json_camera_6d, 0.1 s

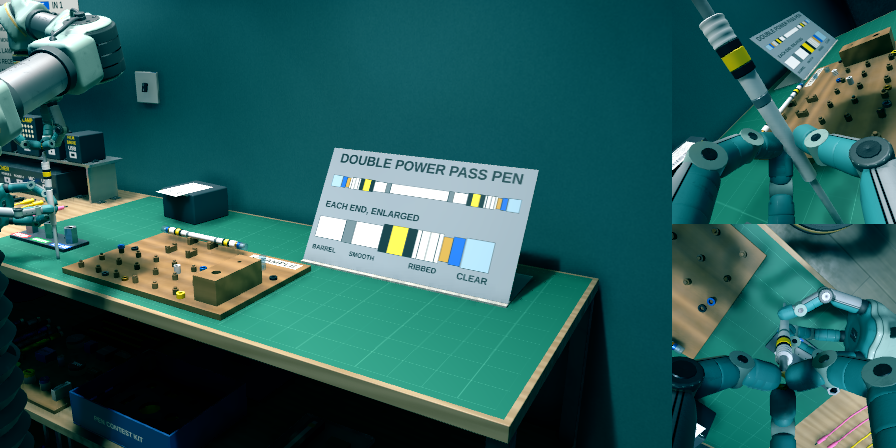R -563 -143 1226, 0 96 30, -92 -11 37, 5, tips 0 -11 131, 9 5 131, -10 5 131. L -569 -34 1268, 100 1 2, 2 28 -96, 5, tips 0 16 147, 6 -5 144, -5 -6 143. Base. Camera 446, 0 -96 -29
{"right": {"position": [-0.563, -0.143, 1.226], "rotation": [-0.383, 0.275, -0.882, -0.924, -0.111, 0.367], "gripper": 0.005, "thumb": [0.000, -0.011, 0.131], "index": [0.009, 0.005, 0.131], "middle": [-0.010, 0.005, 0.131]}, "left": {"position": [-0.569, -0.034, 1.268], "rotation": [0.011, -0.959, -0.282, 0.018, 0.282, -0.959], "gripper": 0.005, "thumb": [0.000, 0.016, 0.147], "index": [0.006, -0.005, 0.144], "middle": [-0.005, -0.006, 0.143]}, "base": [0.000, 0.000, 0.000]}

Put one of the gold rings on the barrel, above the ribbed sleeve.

{"right": {"position": [-0.564, -0.134, 1.229], "rotation": [-0.383, 0.275, -0.882, -0.924, -0.111, 0.366], "gripper": 0.000, "thumb": [0.000, -0.006, 0.127], "index": [0.004, 0.002, 0.128], "middle": [-0.004, 0.002, 0.128]}, "left": {"position": [-0.569, -0.031, 1.269], "rotation": [0.018, -0.960, -0.280, 0.019, 0.280, -0.960], "gripper": 0.000, "thumb": [0.002, -0.006, 0.135], "index": [-0.006, 0.007, 0.134], "middle": [0.004, 0.006, 0.135]}, "base": [0.000, 0.000, 0.000]}
